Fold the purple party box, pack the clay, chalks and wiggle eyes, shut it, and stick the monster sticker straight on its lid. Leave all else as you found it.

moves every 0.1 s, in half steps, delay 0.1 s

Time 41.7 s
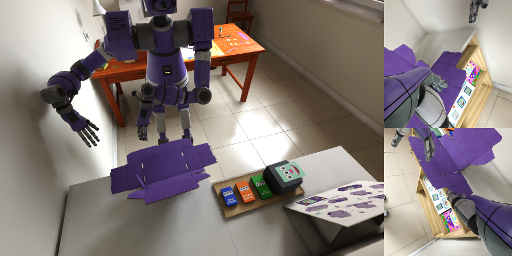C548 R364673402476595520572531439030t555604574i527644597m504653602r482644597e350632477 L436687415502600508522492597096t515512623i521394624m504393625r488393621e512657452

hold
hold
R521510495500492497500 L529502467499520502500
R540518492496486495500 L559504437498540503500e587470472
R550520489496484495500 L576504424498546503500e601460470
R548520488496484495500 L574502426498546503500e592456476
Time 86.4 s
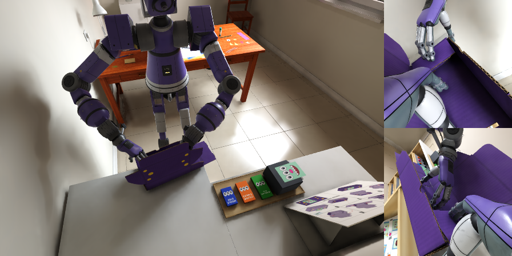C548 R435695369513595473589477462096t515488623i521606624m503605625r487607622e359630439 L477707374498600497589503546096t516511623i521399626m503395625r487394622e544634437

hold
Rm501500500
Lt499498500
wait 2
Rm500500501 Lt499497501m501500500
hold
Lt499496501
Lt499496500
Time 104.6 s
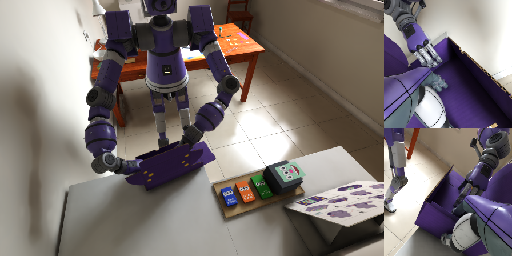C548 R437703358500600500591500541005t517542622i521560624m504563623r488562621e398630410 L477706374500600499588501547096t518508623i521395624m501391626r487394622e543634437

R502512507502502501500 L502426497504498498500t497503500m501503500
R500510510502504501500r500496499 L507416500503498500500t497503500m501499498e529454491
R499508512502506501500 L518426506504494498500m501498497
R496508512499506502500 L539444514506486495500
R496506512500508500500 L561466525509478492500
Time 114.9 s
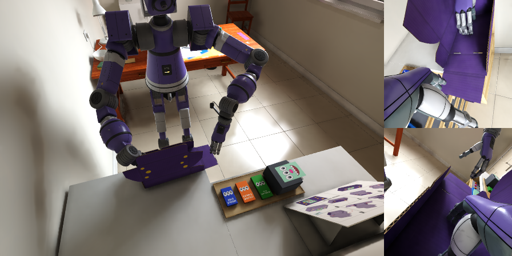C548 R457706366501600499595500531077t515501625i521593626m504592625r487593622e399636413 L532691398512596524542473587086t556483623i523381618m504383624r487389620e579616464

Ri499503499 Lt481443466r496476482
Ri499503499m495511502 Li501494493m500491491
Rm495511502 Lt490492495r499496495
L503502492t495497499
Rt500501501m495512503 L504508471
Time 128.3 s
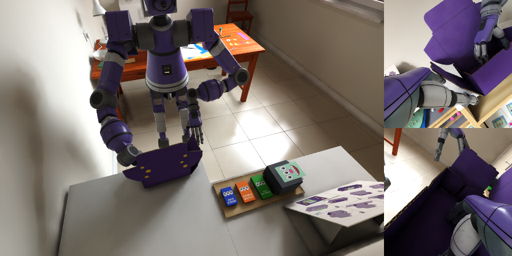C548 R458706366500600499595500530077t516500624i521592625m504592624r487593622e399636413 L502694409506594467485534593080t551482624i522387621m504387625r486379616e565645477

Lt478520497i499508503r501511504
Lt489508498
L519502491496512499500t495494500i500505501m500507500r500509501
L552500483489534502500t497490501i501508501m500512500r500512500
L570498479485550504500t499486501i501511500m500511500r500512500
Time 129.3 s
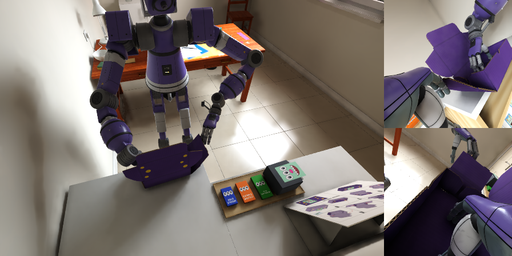C548 R458706366500600499595500530077t516500624i521592625m504592624r487593622e399636413 L516691402482587453531550581061t515492625i521416625m504415626r488415621e581625487

L471480469490530507500t500493500i500502500m500501500r500502500e493512490
L466480465490530507500t501486499i500507500m500504500e484530495
L467488464494528505500t501481498i500510499m500505499e465562514
L474496471496524502500t500504500i500498500m499501500e450582528
L479496475496520502500i500492500e447572518
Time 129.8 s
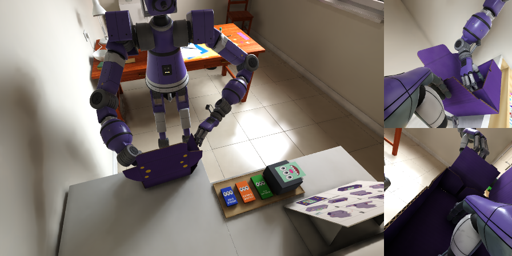C548 R458706366500600499595500530077t516500624i521592625m504592624r487593622e399636413 L508686394465582454549558565037t516475623i521426625m505420625r488418622e577633488

L471488469494524505500i500490501e452556492
L469494465496526505500i500493500m500499500e458544469
L464498464498528503500e464530454
L463504466499528502500e469520445
L462510467501526498500
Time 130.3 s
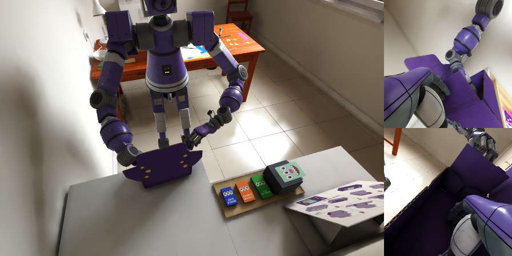C548 R458706366500600499595500530077t516501624i521592625m504592624r487593622e399636413 L498684387452578461561562549056t515488624i521416625m504418625r488418622e565648484

L462518470504524495500i501498500
L464524471508522489500i501498500
L466532475511520481500
L469540478515516473500i500498500
L473542483516512472500
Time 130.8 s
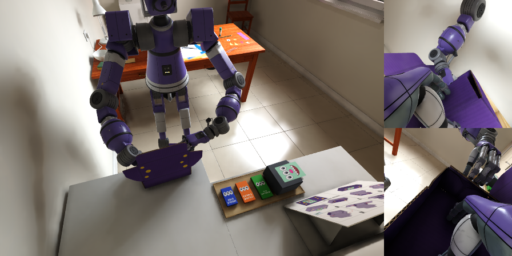C548 R458706366500600499595500530077t516500624i521592625m504592624r487593622e399636413 L489690381453585476576553538056t515488624i522416625m504419625r488418622e558648467

L484528488510508480500i500502500
Li500503500
L501504496m500499501
hold
L501504496502500497500
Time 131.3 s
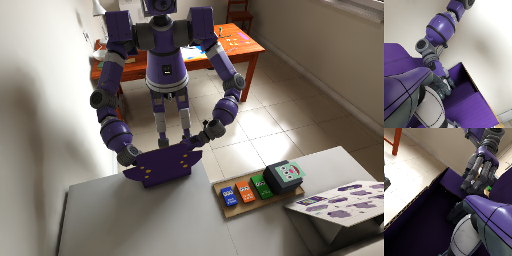C548 R458706366500600499595500530077t516500624i520592625m504592624r487593622e399636413 L486694380462591483583542537056t515488624i521418625m504417625r488418622e556645459

L499514494510500483500m501501500
L499524494519500464500
L504528495518500459500
L508530496516500462500
L513530499514500471500
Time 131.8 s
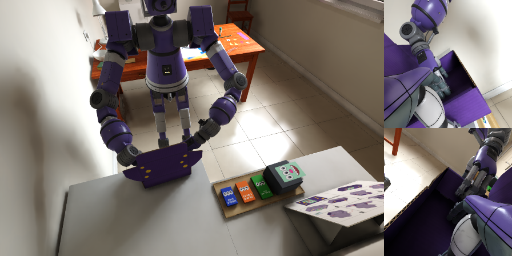C548 R458706366500600499595500530077t516500624i520592625m504592624r487593622e399636413 L488699380486599494590515540056t515488624i521418625m505417625r488418622e556639451

L516528499511500475500m499502500
L511520498507500483500
hold
L502504497
hold
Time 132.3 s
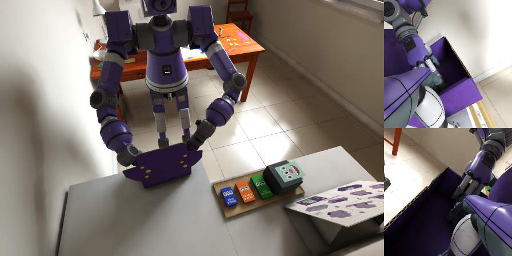C548 R458706366500600499595500530077t516500624i520592625m504592624r487593622e399636413 L490703381501600500591499540056t515488624i521418625m504418625r488418622e553637446

Lt500498500i500502500
Lt500495500i500505500m500501500
hold
Lt500495500i499500500
Lt500496500i500499500
Lt500496500
Lt500496500
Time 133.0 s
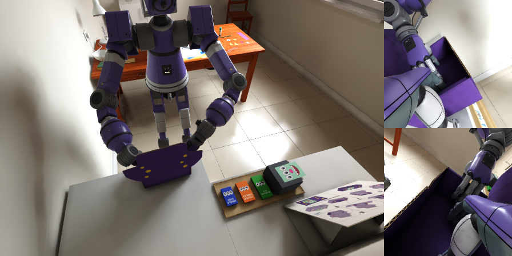C548 R458706366500600499595500530077t516500624i520592625m504592624r487593622e399636413 L490703381501600501591499540049t515482624i521419625m504418625r488418622e553637446

hold
Lt500497500
Lt500497500
Lt500497500
Lt500497500
Lt500497500
Lt499497500
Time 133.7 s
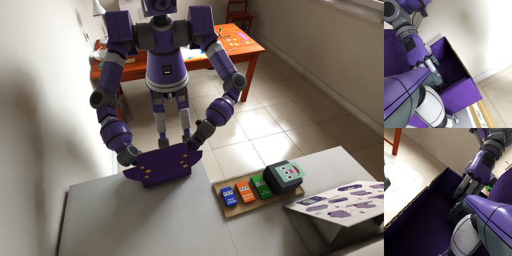C548 R458706366500600499595500530077t516500624i520592625m504592624r487593622e399636413 L490703381501600500592499540042t516476625i521419625m504418625r488418622e553637446

Lt499497500
Lt500497500
Lt500497500
Lt500497500
Lt500497500
Lt500497500
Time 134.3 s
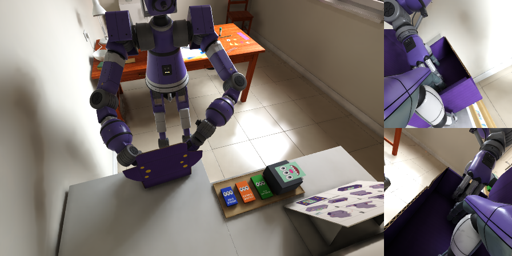C548 R458706366500600499595500530077t516500624i520592625m504592624r487593622e399636413 L490703381501600500592499540038t515471624i521419625m504418625r488418622e553637446

hold
Lt500498500
Lt500497500
hold
Lt500497500
Lt500497500
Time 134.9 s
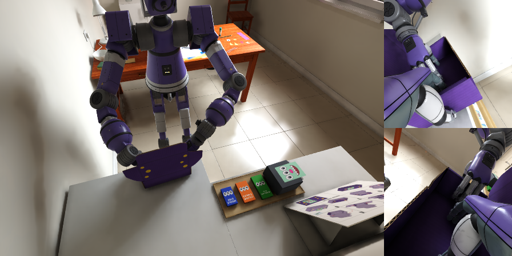C548 R458706366500600499595500530077t516500624i520592625m504592624r487593622e399636413 L490703381501600500592499540033t515466625i521419625m504418625r488418622e553637446

hold
Lt500497500
Lt500497499i500503500m500502500
Lt501486494i499510499m500505499r500502500
Lt503476489i499516498m500509499r500504500
Lt503473487i499517497m500510498r500505500
Lr500504500
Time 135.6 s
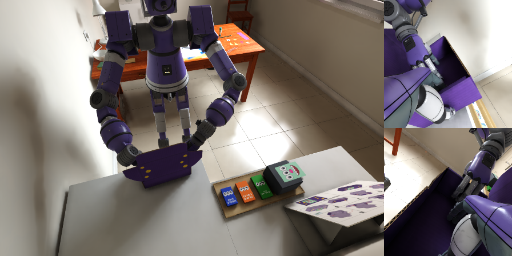C548 R458706366500600499595500530077t516500624i520592625m504592624r487593622e399636413 L491703381501600501591499540024t515460623i521423625m504420625r488419622e553637446

L498498493t503474488i500514497m500508498r500504499
L496496492r500504499
L494494491
L495494489
L495498489r500503500
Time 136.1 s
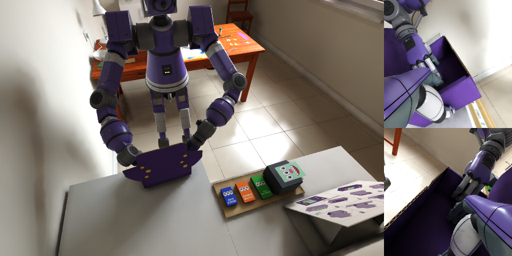C548 R458706366500600499595500530077t516500624i520592625m504592624r487593622e399636413 L491703381501600501592498540020t515459623i521426625m504423625r487423621e553637446

L494504491m500505499r500503500
L494508491
L494512491r500503500
L494514491
Li499510498m500503499
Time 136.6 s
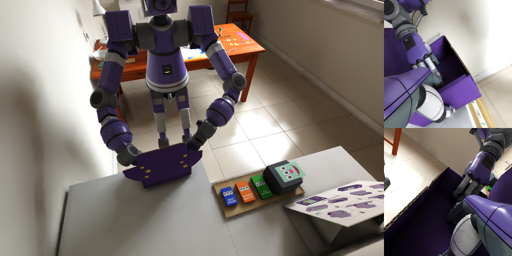C548 R458706366500600499595500530077t515500624i520592625m504592624r487593622e399636413 L491704381501600501592499540017t516458623i521428624m504426624r488425621e553637446

Li499511498m500504499r500504500
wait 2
L498516493502502501500
L500518493502506501500
Lt502475487r500504499
L499518494
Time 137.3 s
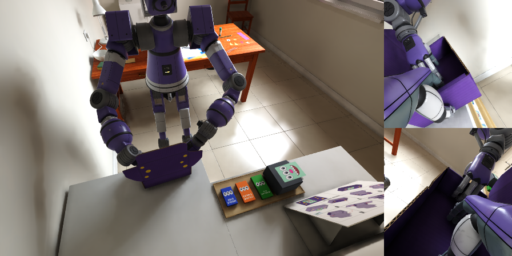C548 R458706366501600499595500530077t515500624i520591625m504592624r487593622e399636413 L491704381500600500593500538016t517458623i521428624m504426624r488426621e553637446

L499518494501500498500
hold
hold
L498514493
L498508493
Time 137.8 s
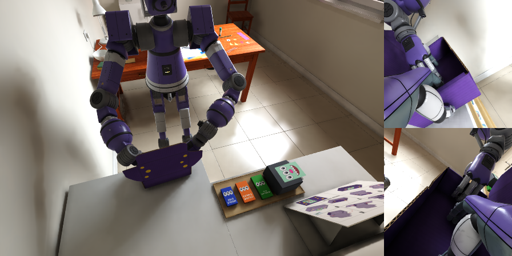C548 R458706366501600499595500530077t515500624i520591625m504592624r487593622e399636413 L492704381500600500593500537016t517458622i521428624m504426624r488426621e553637446

L498504493
L496502492
L496500492
Lt502477489
hold
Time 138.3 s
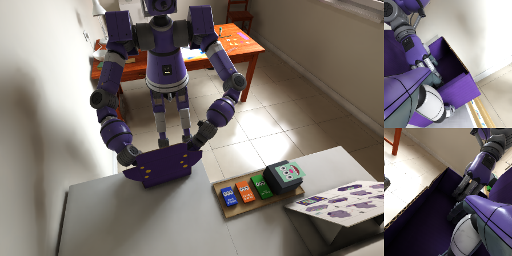C548 R458706366500600499595500530077t516500624i520591625m504592624r487593622e399636413 L492704381501600501593499537015t517457622i521428624m504427624r487427621e553637446

hold
hold
hold
hold
L498502493
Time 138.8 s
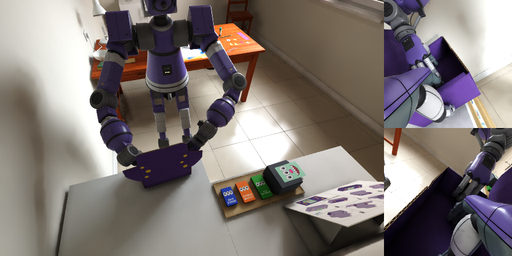C548 R458706366500600499595500530077t516500624i520592625m504592624r487593622e399636413 L492704381501600501593499537014t517456622i521429624m504427624r487427621e553637446

L499502494
L502502494t502476488i500512497m500505499
L504502495i500513497r500504500
L505502496t501478489
L505502496i499513497m500505499
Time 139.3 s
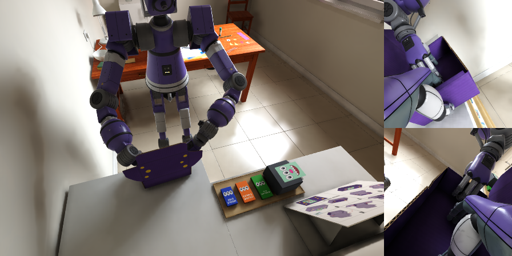C548 R458706366500600499595500530077t516500624i520592625m504592624r487593622e399636413 L493704381501600501593499537010t517453622i521429624m504427624r487427621e554637447

Lt501480490m500505499r500505499
Li499512497m500505499
Li500513497
Lt501481490
R491540506
R491516506500500507500 L500502493t501480490i499513496
R491484506502500504500 L502502491m501505499
